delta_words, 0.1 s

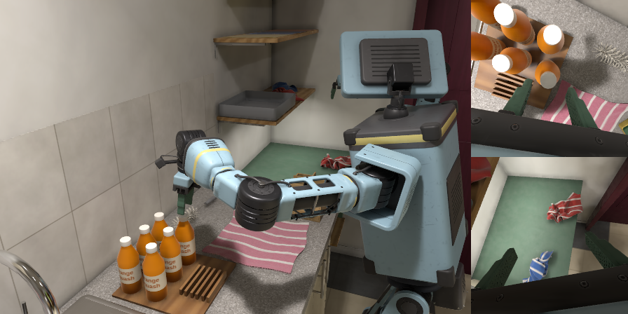R 514 374 1747, 1 79 61, 100 0 -2, 110. L -165 539 995, -16 99 5, 24 -1 97, 55. Base. Camera 1659, -1 36 93, 100 2 0

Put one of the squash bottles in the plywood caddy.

R right 0 tipaway 0 L left 8 down 3 near 1 tipaway 0 B500500500
